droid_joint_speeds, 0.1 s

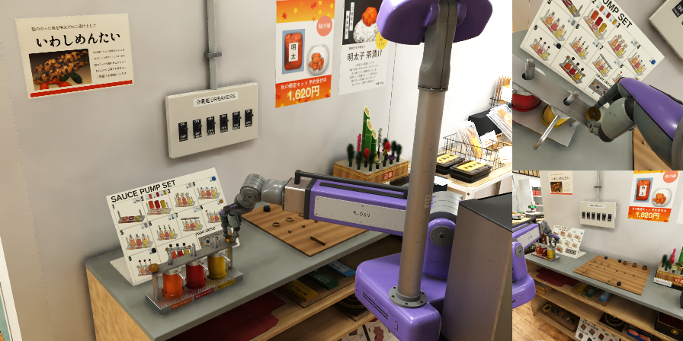R joints -47 92 44 -22 -62 39, 508 430 145, -1 1 -100, 97 23 -1, 5, tips 14 29 122, 16 66 123, 7 32 77, -8 29 69, -16 30 60. Torso joints 630. Base. Camera -859 898 925, 86 -35 -36, -38 -92 0

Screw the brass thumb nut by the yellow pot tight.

[-0.24, -0.01, 0.165, -0.58, -1.14, 1.80, 1.00, 0.000, 0.000, 0.000, 0.000, 0.000, 0.000, 0.000, -0.004, -0.012, 0.001, -0.003, -0.011, -0.006, 0.010, -0.016, 0.000, 0.000, 0.000, 0.00]
